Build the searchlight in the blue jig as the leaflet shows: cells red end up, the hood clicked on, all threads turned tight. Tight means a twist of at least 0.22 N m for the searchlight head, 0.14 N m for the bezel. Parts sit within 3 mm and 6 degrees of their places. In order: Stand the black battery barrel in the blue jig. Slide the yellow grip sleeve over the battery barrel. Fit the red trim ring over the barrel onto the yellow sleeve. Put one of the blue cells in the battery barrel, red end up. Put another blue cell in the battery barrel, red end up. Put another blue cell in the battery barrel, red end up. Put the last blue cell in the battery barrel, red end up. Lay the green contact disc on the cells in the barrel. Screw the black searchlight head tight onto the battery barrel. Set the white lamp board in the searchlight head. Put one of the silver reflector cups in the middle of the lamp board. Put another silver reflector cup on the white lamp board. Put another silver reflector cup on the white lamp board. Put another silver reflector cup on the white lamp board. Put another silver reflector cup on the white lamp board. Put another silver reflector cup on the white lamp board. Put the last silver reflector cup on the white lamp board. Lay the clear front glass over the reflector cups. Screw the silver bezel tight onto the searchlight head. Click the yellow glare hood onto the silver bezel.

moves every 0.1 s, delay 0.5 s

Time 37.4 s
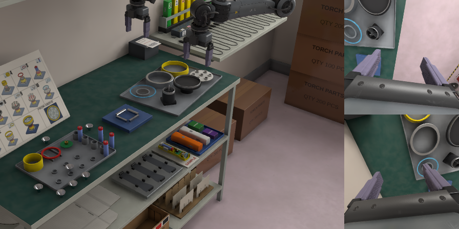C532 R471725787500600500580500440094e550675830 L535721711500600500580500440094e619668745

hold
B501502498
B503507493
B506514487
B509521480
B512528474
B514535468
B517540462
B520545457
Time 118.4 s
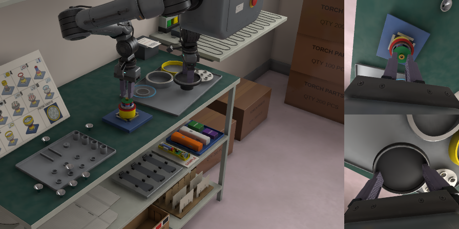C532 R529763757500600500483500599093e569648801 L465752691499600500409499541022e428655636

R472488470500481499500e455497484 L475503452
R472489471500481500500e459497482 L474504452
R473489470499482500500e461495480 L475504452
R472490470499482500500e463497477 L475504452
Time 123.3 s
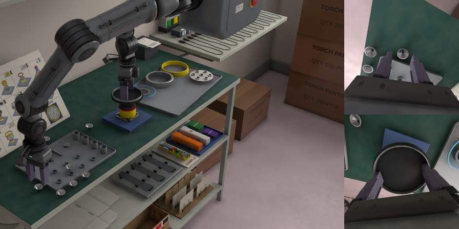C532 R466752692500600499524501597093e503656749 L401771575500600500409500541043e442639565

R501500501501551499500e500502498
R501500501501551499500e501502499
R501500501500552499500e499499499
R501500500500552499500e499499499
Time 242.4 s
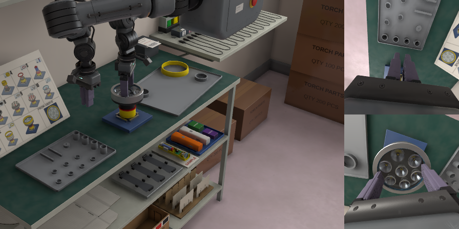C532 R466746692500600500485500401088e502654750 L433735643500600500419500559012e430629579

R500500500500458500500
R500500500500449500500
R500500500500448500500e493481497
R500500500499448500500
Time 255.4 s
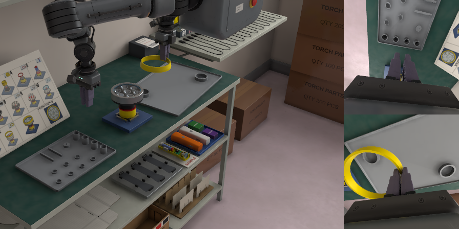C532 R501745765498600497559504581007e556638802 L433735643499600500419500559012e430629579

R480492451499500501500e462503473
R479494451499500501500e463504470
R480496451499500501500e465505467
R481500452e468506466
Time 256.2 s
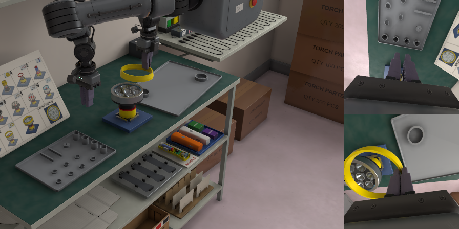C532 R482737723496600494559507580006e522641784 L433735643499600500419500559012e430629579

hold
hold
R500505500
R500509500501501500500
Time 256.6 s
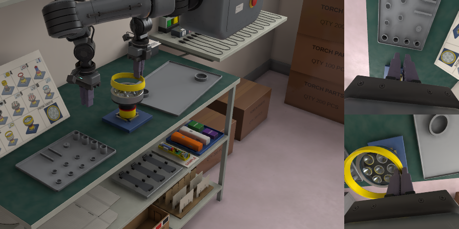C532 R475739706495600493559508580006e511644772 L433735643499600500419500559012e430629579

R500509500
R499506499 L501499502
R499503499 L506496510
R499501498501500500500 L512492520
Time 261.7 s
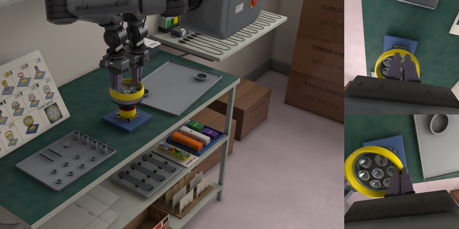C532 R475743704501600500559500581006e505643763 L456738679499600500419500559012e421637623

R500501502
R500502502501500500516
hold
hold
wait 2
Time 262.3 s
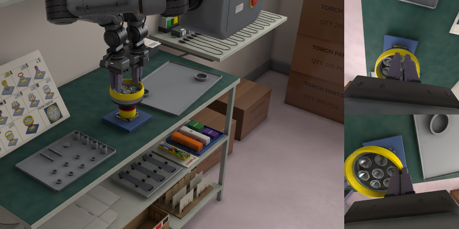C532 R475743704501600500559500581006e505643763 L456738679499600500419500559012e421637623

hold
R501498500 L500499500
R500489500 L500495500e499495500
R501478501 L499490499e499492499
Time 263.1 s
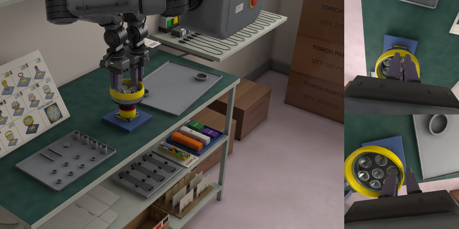C532 R475743705501600501559499581022e505643763 L456737679500600500419500559012e421637623

R523490532500500499540 L478493466500500499540
R522491531500500499528 L478494467500500500537
R517492525 L482494474
R512493517 L488494483
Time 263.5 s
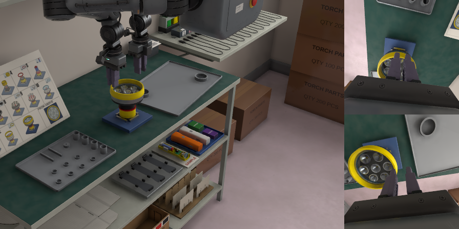C532 R479732710500600501559499581022e506634768 L453731674499600500419499559012e420632618

R506496509 L494496491
hold
L499500500
hold
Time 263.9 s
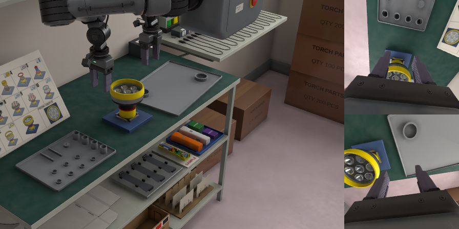C532 R489727725501600500559499581070e519628784 L442728659500600501419500559062e424628594

hold
hold
hold
hold
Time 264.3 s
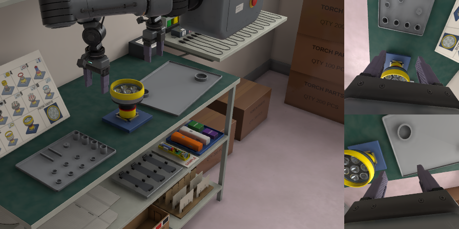C532 R491726727501600500559499581070e521627786 L440727657500600501419500559070e425627591

hold
hold
hold
hold
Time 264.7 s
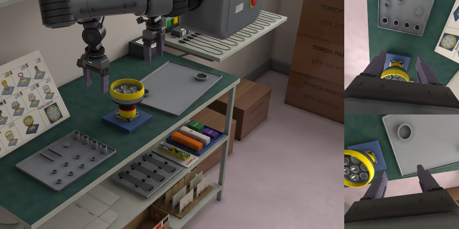C532 R491726727501600501559499581070e521627785 L440727657500600500419500559070e425627592

hold
hold
hold
hold
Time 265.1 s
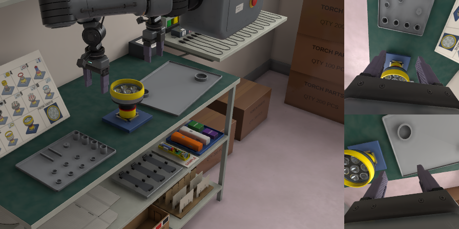C532 R491726727501600501559499581070e521627785 L440727657500600500419500559070e425627592

done
